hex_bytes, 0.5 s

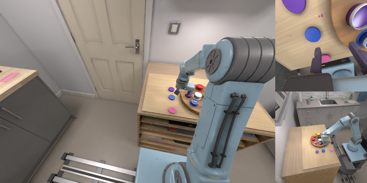R 270 496 456, 0 100 -1, 94 -1 -34, 57. Base. Camera 583, 0 73 69, 100 0 0

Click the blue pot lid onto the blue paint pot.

8675E19CA7FC80E740360800800800
